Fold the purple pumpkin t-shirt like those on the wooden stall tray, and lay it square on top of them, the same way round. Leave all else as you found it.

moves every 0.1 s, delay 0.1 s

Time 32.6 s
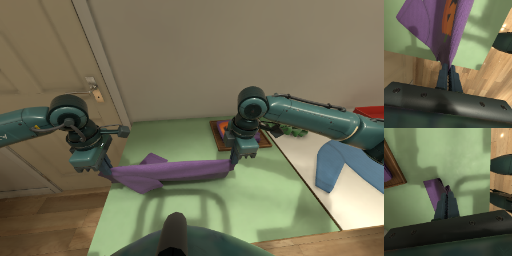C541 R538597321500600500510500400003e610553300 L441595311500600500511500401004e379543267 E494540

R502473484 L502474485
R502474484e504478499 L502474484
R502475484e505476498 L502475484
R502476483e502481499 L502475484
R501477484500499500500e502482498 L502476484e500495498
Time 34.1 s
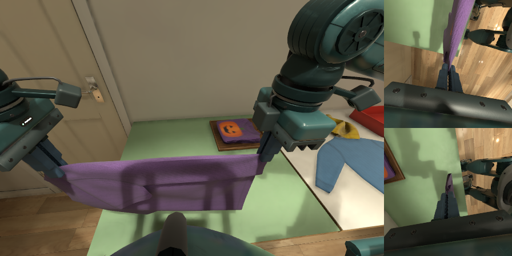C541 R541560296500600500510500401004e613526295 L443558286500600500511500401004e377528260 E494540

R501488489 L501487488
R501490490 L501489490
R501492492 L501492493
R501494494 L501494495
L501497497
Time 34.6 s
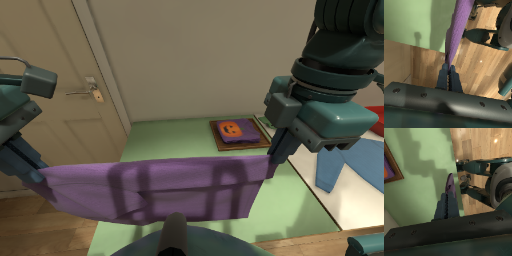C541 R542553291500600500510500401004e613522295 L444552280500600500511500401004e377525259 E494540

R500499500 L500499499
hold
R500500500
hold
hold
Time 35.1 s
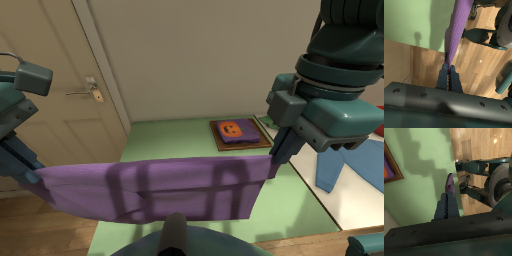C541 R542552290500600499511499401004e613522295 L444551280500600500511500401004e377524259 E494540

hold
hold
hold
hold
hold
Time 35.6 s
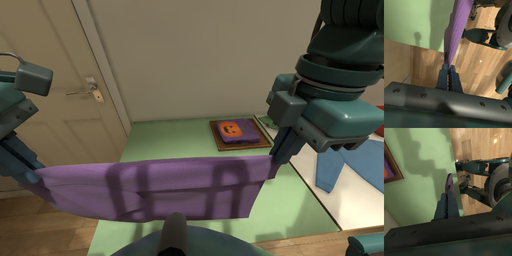C541 R542552290500600499511499401004e613522294 L444551280500600500511500401004e377524259 E494540

hold
hold
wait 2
R500502500 L500502500
R500505501 L500505501
R499507502 L500508501
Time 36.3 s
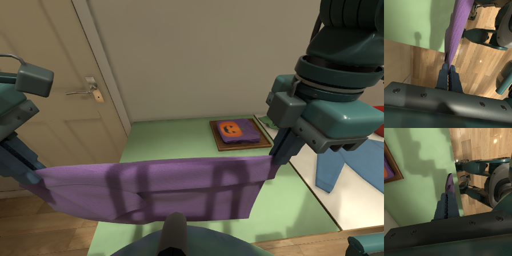C541 R542553290500600499511499401004e613522295 L444552280500600500511500401004e377525259 E494540

R499509502 L500509502
R499511503 L500510503
R500512504 L500512504
R500514506 L499515506
R499516508 L499517508
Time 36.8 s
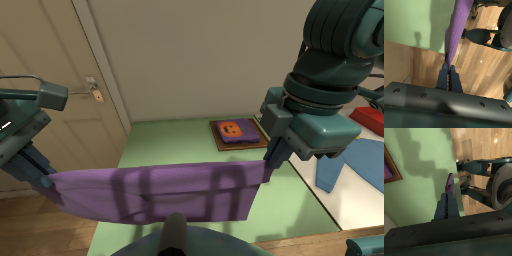C541 R541559292500600499510499401004e613526295 L444558282500600500511500401004e376528258 E494540

R499518510 L499518510
R499518512e501507501 L498518512e500505499
R499518515 L498518514
R498518517 L498518516
R498519518 L498519518
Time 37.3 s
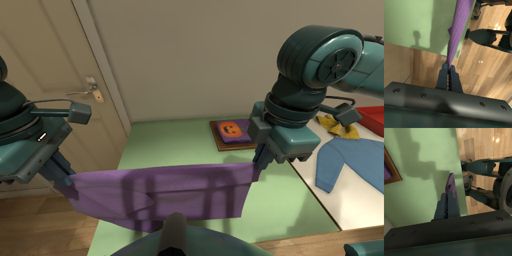C541 R541570299500600499511499401004e614531296 L443568289500600500511500401004e376532259 E494540

R498519519 L498520520
R498518520 L498519520
R497519521 L498519521
R497519522 L497519522
R498519522 L497520522
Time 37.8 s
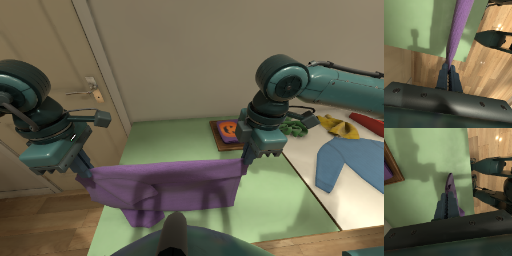C541 R539579309500600499511499401004e613536298 L442578299500600500511500401004e377536262 E494540

R498519522 L497520522
R498519522 L498520522
R497519522 L498519522
R497519522 L497519521
R498519521 L497520520
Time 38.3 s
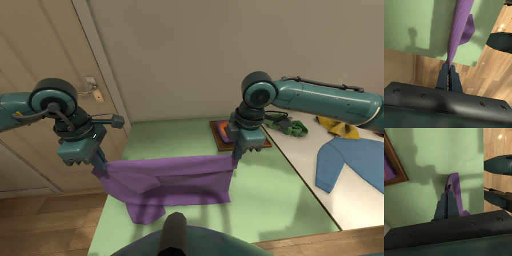C541 R538590321500600499511499401004e610542300 L441589311500600500511500401004e379540267 E494540

R498520520e495505504 L498520520
R499519520 L498520519500500501500
R498519520 L498519519
R498520519 L498520519e506503509
R498520519 L497520519e506505508
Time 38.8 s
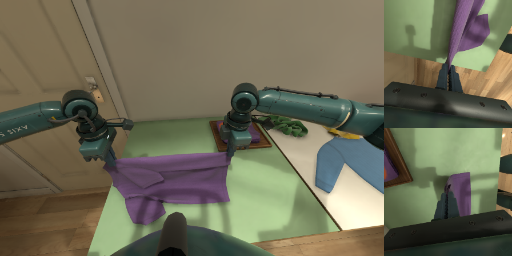C541 R537601332500600499511499401004e607545303 L439599321500600499511499401004e382545272 E494540

R498520519 L497519520e506506508
R498520520 L498520519
R498520520 L498521519
R498520520 L498521519
R498520519 L497520519
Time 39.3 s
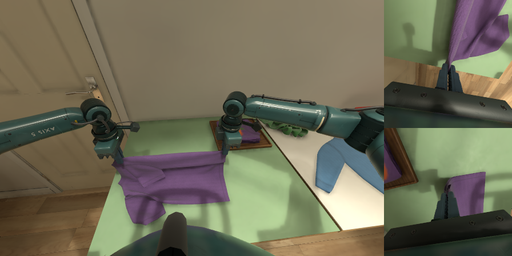C541 R536613343501600499511499401004e601551306 L438612333500600499511499401004e388549278 E494540

R498520520 L497520520
R498519520 L498520520
R498520520 L498519520
R498519520 L498519520
R497518520 L498519519
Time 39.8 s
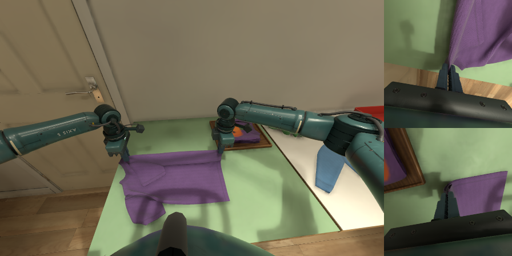C541 R535624354501600499511499401004e593556309 L437623344500600499511499401004e394554284 E494540

R498518520501501500500 L497518520
R498517521 L497517520
R498517520 L498516520
R498515519 L498515520
R498514518500500500500e481503505 L498514518
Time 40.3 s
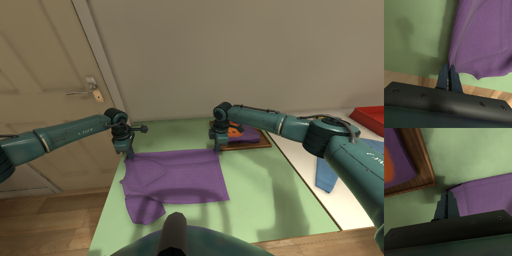C541 R534633365501600500510500401004e584561312 L436632355500600499511499401004e403559290 E494540

R498512517 L498512516
R498510515 L498510514
R499509512 L498509512
R499507510 L499507510
R499505508 L500505508
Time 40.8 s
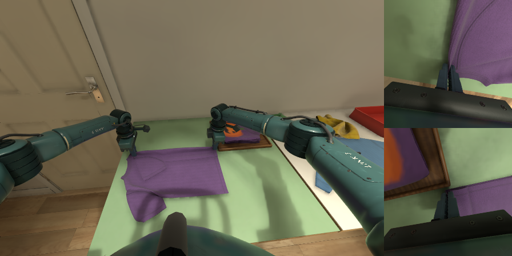C541 R533639372501600500510499401004e576563313 L435637361500600499511499401004e409561294 E494540

hold
R501501501 L500501501501501501500
hold
L499500500500500500500
R500500500
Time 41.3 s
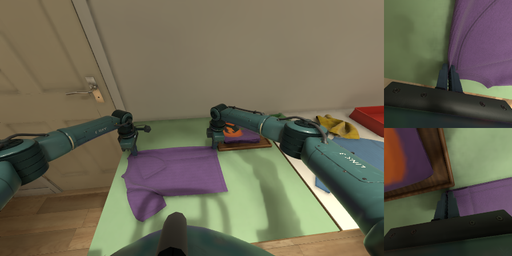C541 R533640373501600500510500401004e573563314 L435638363500600500510500401004e412562295 E494540

hold
R500500500500500500514 L500500500500500500506
R500500501500500501507 L500499501
R499500501500500501513 L500499502500500500515
R499499502 L501499502
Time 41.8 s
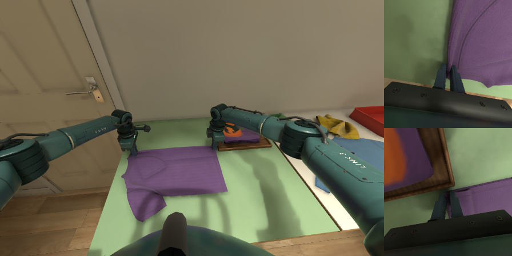C541 R533640374500600500510500401016e573563314 L435638363500600500511500401019e412562295 E494540

R499498502500500500515 L501499502500500500512
R499498502 L500498502
R499498502500499500505 L500497502501500500505
R499497504 L500496503
R499495504500500500504 L499496504500500500504
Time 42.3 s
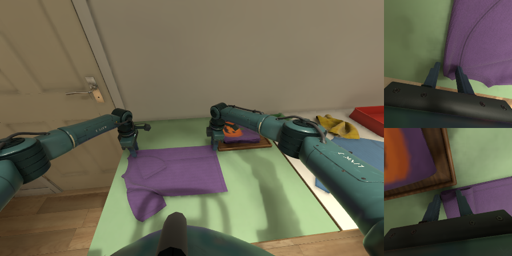C541 R532639375500600500511500401035e571563314 L435637365500600500511500401035e413562295 E494540

R499494504 L500495505
R499493504 L500493504
R499492502 L500491502
R499490500 L500490501
R500488500 L500488500
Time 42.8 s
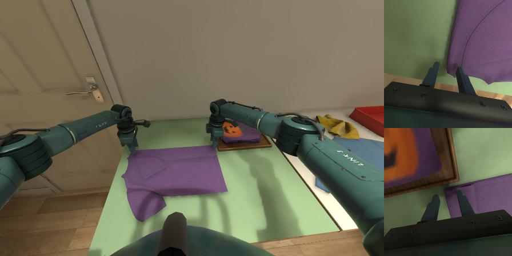C541 R532635376500600500511500401039e570562315 L435633366500600500511500401039e414560296 E494540

R500485500500500500504 L501486500500500500504
R499483500 L501484500
R499483500 L501483500500500500497
R499489500500500500497 L500489500
hold
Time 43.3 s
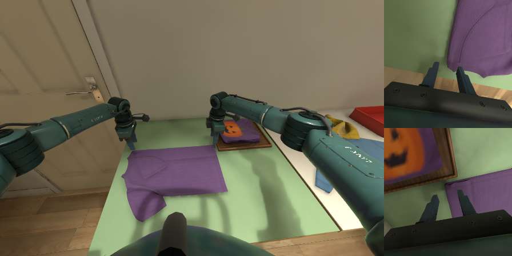C541 R531626377500600500511500401041e573558315 L435625366500600500511500401040e411556296 E494540

L500500500
hold
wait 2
R501497493 L502497494
R502494486500500500503 L505494486
R502491479e524493496 L506490478
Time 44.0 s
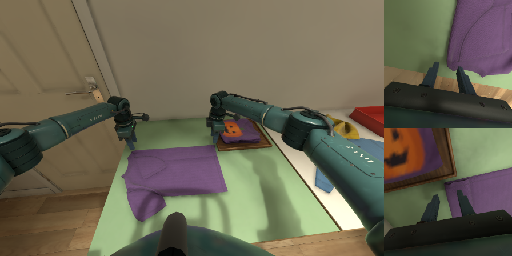C541 R531626374500600500511500401041e577557314 L436624364500600500510500401040e408555294 E494540

R502490475500500500494 L508489474
R503490472 L510489471
R503492471500500500497 L511491469
R502494471 L511493468
R502496471 L512495467
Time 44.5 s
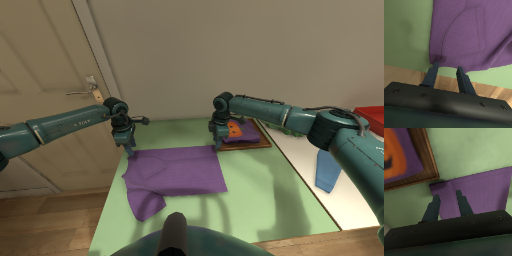C541 R533621360500600501511501401037e590555311 L441619349500600501510501401040e397553287 E494540

R503499472 L512498467
R503501472 L513500467
R503502472e516497492 L514502466
R503503472 L514502466
R503504472 L514503466
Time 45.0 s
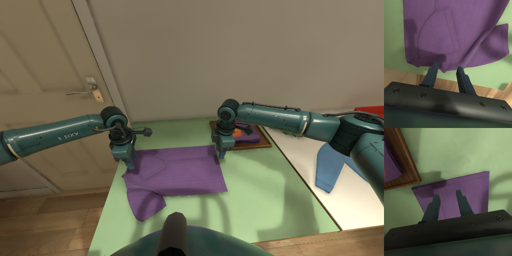C541 R534621346500600501510501401037e598554307 L447618333500600501510501401040e392553282 E494540

R503505473 L515504465499500499500
R503506473 L516505465e497501496
R503508473 L517507464
R503510474 L517508465
R502511476 L516509467
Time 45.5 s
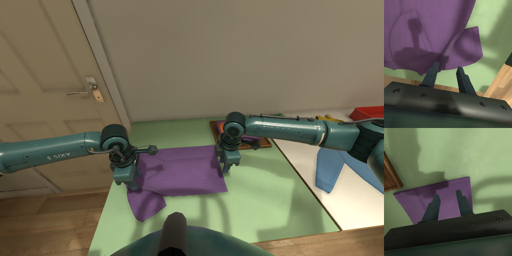C541 R536623331500600501510501401037e605556303 L455620314500600500510500401040e389554279 E494540

R502510480 L514508473
R502507486 L510507480
R501504492 L506504489
hold
hold
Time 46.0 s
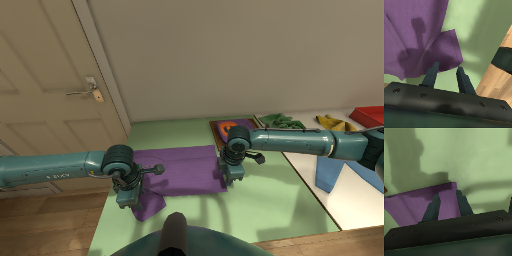C541 R537628322500600500510500401037e608558300 L461624301500600500511500401040e390558279 E494540

hold
R500500499 L500500499
R500500497 L500500497 B503500500
R501500494 L500500494 B506500500
R501501492 L501500492 B509500500
R501501490 L501500490 B511500500
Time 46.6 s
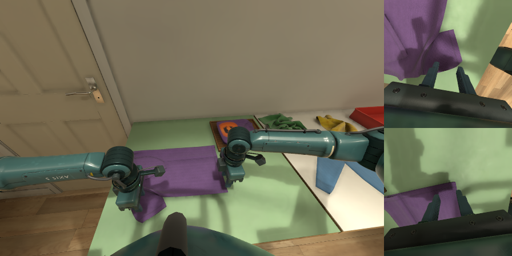C541 R537628320500600500511500401037e608558300 L462624299500600500511500401040e390558279 E494540

R501500488 L501500488 B512500500
R502500486 L501500486 B514500500
R502500485 L502500485 B515500500
R502500486 L502500486 B515500500
R501500487 L501500487 B513500500
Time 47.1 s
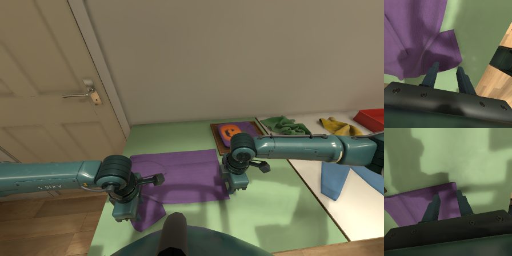C541 R538628313500600500511500401037e611559298 L463624292500600500511500401040e389559278 E494540

R501500488 L501500487 B512500500
R501500489 L501500489 B510500500
R501500492 L501500492 B509500500
R500500495 L501500495 B506500500
R500500497 L500500497
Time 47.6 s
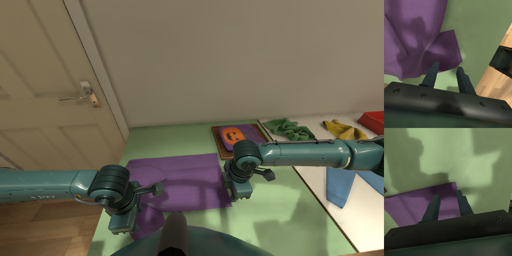C541 R538628308500600500511500401037e612559296 L463624287500600500511500401040e389560277 E494540

hold
hold
hold
hold
R500503499500500500503 L501504498500496500503
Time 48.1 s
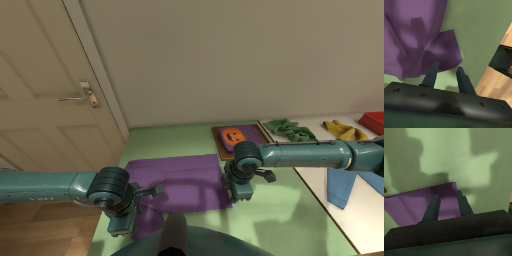C541 R538628307500600500511500401037e612559296 L463624286500600500511500401040e389560277 E494540

R500507499500500500496 L502509496500492500495
R500510499 L502513495500488500500
R500511498500500500495 L502514495500485500491
R501511498 L502514495500484500500
R501511499 L502513496500485500500
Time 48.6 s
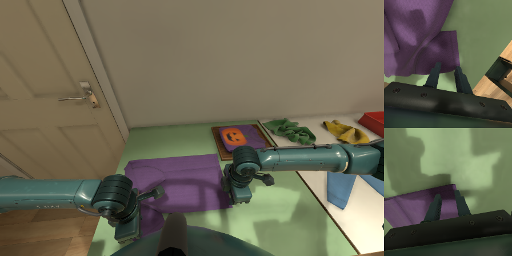C541 R538632306500600500511500401030e612561296 L464630284500600500530500405032e390564276 E494540

R500510499 L502512497500485500500
R500509500500500500496 L502511497500485500494
R500508500 L501509498501484500500
R500508499 L501508498501485500500
R500507499 L500508499500491500500
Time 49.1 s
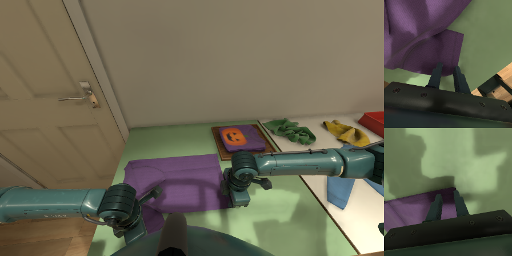C541 R538637306500600500511500401026e611564295 L465636282500600500557500418026e391570274 E494540

R500506500 L500507500
R500505501 L500505500
R500504500 L500503500500500500500
hold
hold
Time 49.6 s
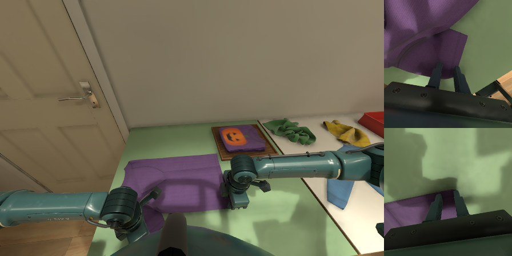C541 R538640306500600500511500401026e611565295 L465638282500600500561500421026e391572273 E494540

L500500500
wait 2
R500501500 L500501500
R500502500 L500503500
R500503500 L500503500
R500503500 L500503500
R500503500 L500503500
R500503500 L500503500
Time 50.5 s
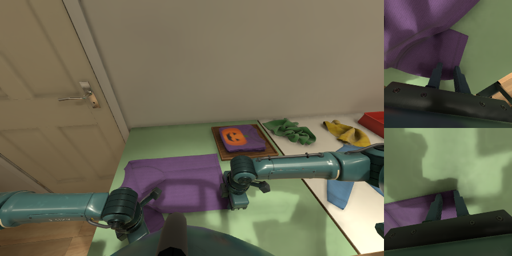C541 R538641306500600500511500401026e610566295 L465640282500600500561500421026e391573273 E494540

R500503500 L500502500
R500504500 L500503500
hold
L500503500
hold
R500503500
hold
L500502500
R500502500
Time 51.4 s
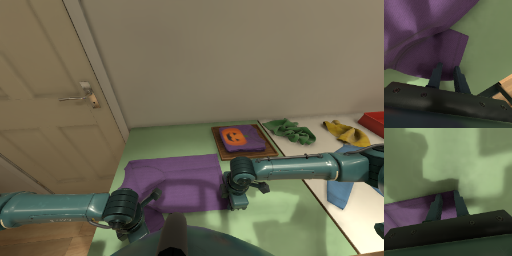C541 R538642306500600500511500401026e610566295 L465640283500600500561500421026e391573273 E494540

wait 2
R500503501500500500496 L499502500500500500497
L499502501
R500502502499500500492 L499503502500500500494
R500503503 L498503502
R500503503500500500490 L498502502500499500497
R500503502 L498503502
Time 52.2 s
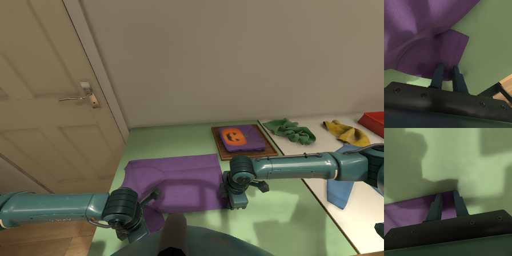C541 R538642307500600500511500401017e610566295 L465640283500600500561500420017e391573273 E494540

R500502502500500500496 L498503502500500501496
L498503502
R500503502500500500497 L498503502500500500497
R500503503 L498503503
R500503503500500500497 L498502503500500500497
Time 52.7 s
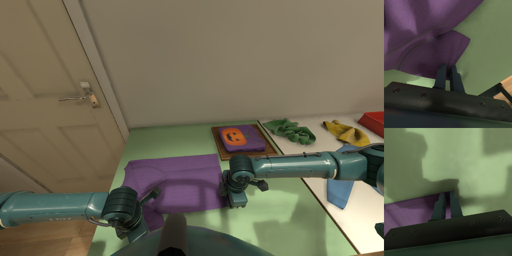C541 R538642308500600500511500401011e610566296 L464640284500600500561500421010e391572273 E494540

L498503503
R500502502500500500497 L498503502
hold
R500503502 L498502502
hold
